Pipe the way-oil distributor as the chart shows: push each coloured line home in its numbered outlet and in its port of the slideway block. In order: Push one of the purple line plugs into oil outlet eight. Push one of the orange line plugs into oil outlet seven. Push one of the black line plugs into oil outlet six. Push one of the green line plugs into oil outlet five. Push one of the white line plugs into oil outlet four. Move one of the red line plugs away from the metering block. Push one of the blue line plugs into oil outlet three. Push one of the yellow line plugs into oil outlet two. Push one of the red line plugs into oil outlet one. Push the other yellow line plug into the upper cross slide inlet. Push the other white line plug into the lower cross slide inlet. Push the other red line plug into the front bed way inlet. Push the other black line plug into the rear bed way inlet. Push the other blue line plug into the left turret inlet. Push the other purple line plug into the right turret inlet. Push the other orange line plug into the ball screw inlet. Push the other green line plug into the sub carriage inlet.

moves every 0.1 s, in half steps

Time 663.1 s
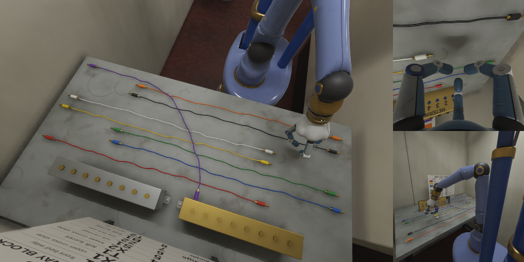C570 R595647290516592464566463434024t500480633i517510633m482510632e571560388

R622512536508460492500
R621512533507458494500
R622514534507458494500
R617520532507460494500
R607526530507462494500
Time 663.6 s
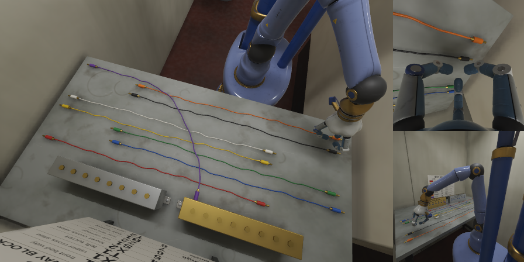C570 R624651299529593477583464457024t500480633i517510633m482510632e573561380

R589534525507468494500
R567540517506474496500
R546538510503482497500
R527532507503490499500
R513518505501494498500
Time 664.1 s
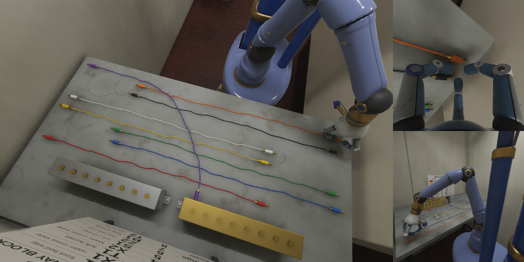C570 R641661303535593489589463474024t500480633i517510633m482510632e575565368

R504506502
hold
hold
Rt500511506
Rt500514501
Rt500520492
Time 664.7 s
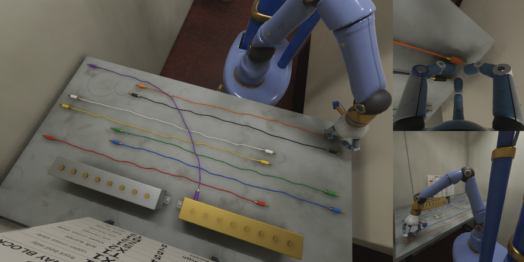C570 R641661303535593489589463475019t500488637i517510633m482510632e575565367

Rt500523486
Rt500521484
Rt500519482
Rt500517481
Rt500515483
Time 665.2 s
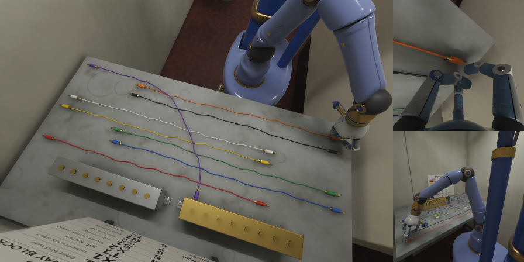C570 R641661303535593489589463475023t500519612i517510633m482510632e575565367

hold
hold
R499500502t500501497
R496504505
R493506506
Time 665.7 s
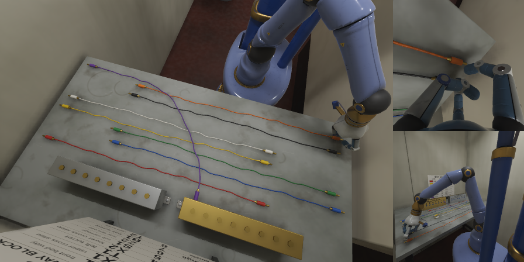C570 R641662304535593489589463475030t500528600i517510633m482510632e575565368

R493504506t500500501
R493504506502498501500
R492506508t500500502
R493508506
R493506506t500500498
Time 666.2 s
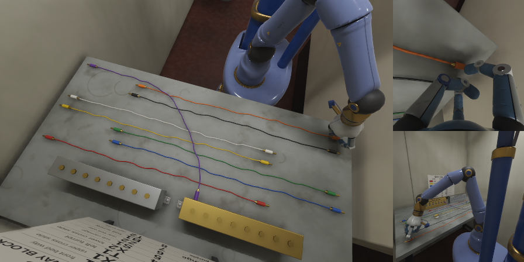C570 R639664306535593490590463475029t500528602i517510633m482510632e574565368

R493506506501500498500t500499497
R493508506
R494510504500498500500
R497510501
R499510502t500500501
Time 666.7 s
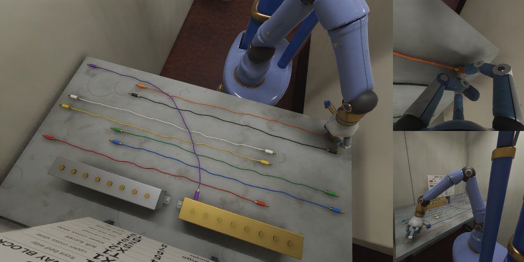C570 R638666307536593490590463476029t500527599i517510633m482510632e574565368

R499510502t500501501
R499508502t500501502
R500506500t500501502
R500506500
R500508500t500500498
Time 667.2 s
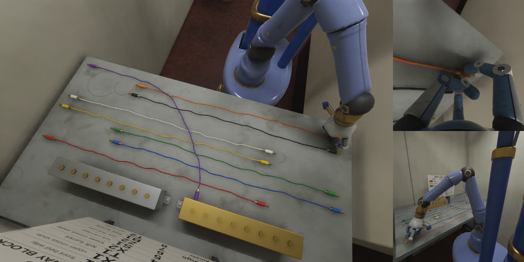C570 R638668307536593490590463476030t500528602i517510633m482510632e574565367

R500508500t500499497
R500506500
R500506500
R500506500
R500500500t500500501
hold
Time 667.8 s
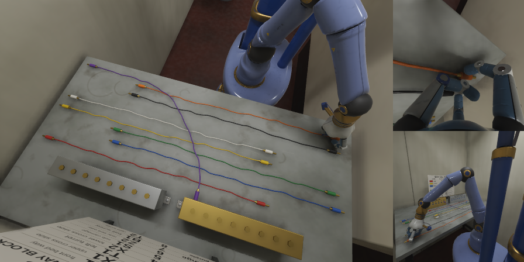C570 R638669307536593490590463476029t500527599i517510632m482510632e574565366

Rt500501502
Rt500501503
Rt500501502
Rt500500499
R498498499
Rt500499498
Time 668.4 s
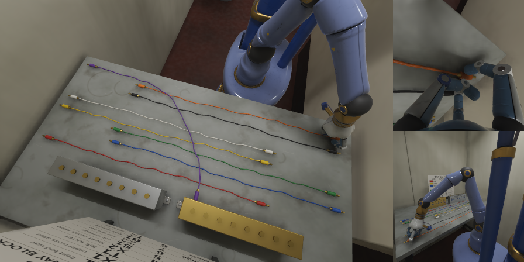C570 R638669307536593490590463476030t500528600i517510632m482510632e574565366

R500498500
hold
R500500500
Rt500500501
hold
Rt500501502
hold
Rt500500499i495497502m506497502
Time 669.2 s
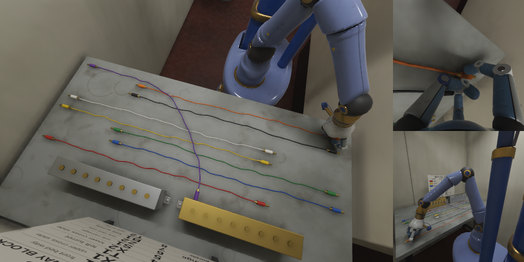C570 R638669307536593490590463476030t500528602i517510633m482510632e574565366

Rt500499498i492495496m508496497
Rt500499498i491495495m509495496
Ri492495493m510494493
Rm510495493
Rm510497493
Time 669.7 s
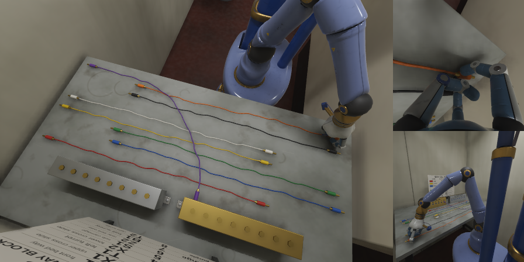C570 R638669307536593490590463476020t500527599i513504630m488504630e574565366

Rt500501501
Rt500501502
Rt500501502
hold
hold
hold
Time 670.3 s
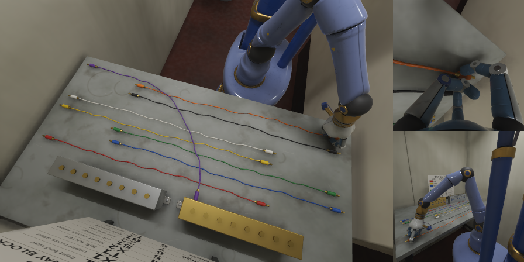C570 R638669307536593490590463476020t500528602i513504630m489504630e574565366

R500496500
R500480500500502500500
R498462499500504500500
R488444497497514501500
R473432493497524503500
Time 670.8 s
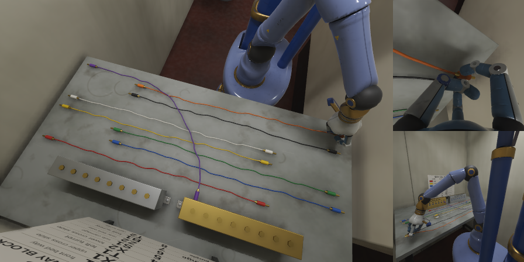C570 R636660306535593486588463469020t500529601i513504630m489504630e574563372

R439442481496534505500
R405464467493540506500
R391484461493542506500
R386496461495542507500
R383500457496544509500
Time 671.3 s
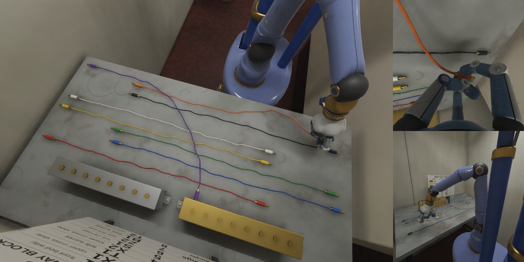C570 R612653298524593472574464444020t500528602i513504630m489504630e573560385

R383502459496544509500
R386502461496542509500
R384500460496542509500
R383500457496544509500
R385500458498544510500
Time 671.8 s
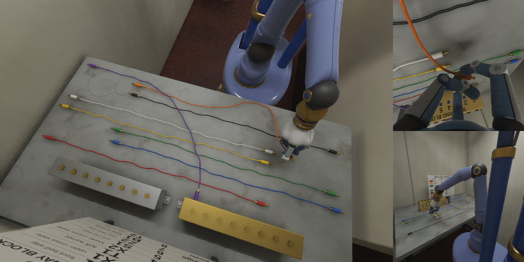C570 R577653286502593463546467418020t500529601i513504630m489504630e570561384

R385502458498542510500
R383502459498542510500
R383500459500544511500
R383500457500544511500
R386502456500542511500
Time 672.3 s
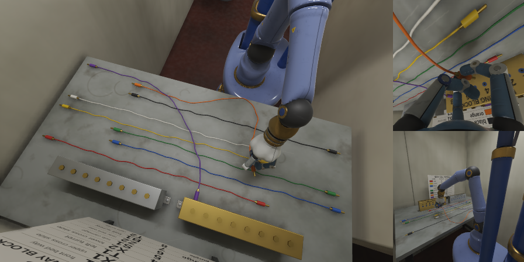C570 R545653275480592467512469406020t500529602i513504630m489504630e565563372

R385502458502542512500
R390502458502542512500
R399504457501538509500
R416510458501528507500
R435516458501520507500
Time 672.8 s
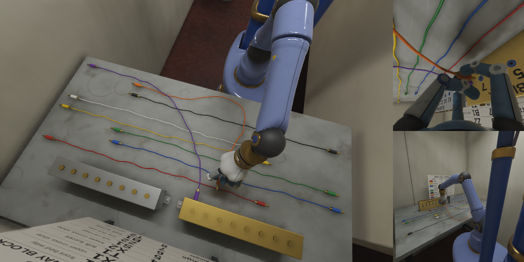C570 R520653266466591478485471405020t500529601i513504630m489504630e558571355

R460518461
R480518470
R492512484
hold
hold
